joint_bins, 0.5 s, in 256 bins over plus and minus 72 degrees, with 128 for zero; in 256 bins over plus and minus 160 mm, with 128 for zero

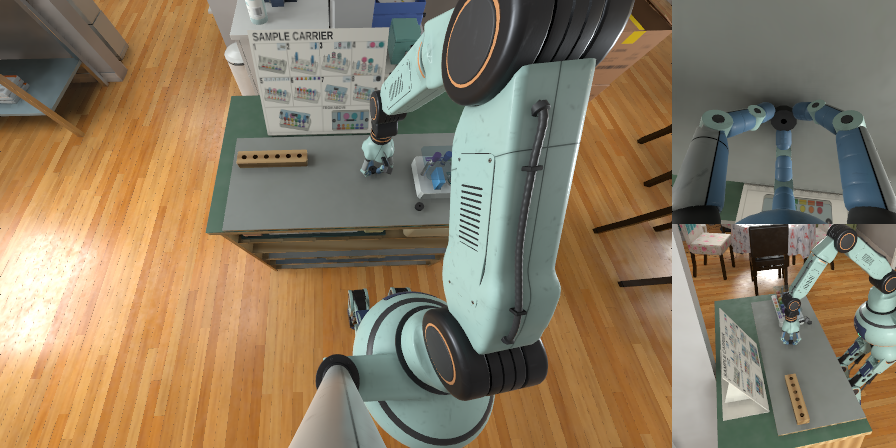R joints -7 35 103 -3 34 -62, 476 61 847, 0 -1 -100, 33 94 -1, 23, tips 0 -19 146, 17 9 145, -17 9 146. Torso joints 270. Base. Camera 29 208 1493, 36 -2 -93, -4 -100 0

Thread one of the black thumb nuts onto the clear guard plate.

130 115 129 129 139 95 15 128 128 128 128 128 128 128 128 128 128 128 128 128
